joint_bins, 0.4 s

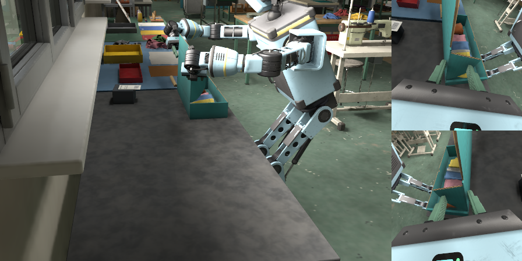R joints 107 48 -70 73 133 -88 -79, 560 -225 208, -19 79 -58, 97 25 2, 50. L joints 118 49 -89 70 144 -85 -88, 565 234 206, -20 -79 -58, -96 27 -3, 49. Torso joints 394. Base. Camera 893 1990 710, -17 -90 -40, -98 18 2

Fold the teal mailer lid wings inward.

117 150 136 170 117 157 118 115 123 151 134 171 115 159 119 114 128 128 128 128
